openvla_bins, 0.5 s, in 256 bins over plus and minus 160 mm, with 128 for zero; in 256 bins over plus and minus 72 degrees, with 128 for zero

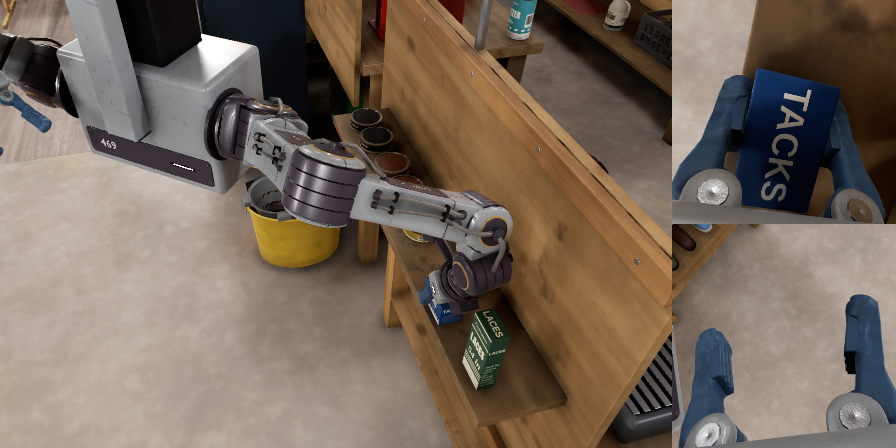R -454 -126 823, 60 77 23, -41 54 -74, 72. L 170 111 927, -13 30 95, 97 -18 19, 39. Base. Camera 738, 0 -73 -68

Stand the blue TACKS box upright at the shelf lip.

128 128 128 128 128 128 255 128 128 128 128 128 128 212 128 128 128
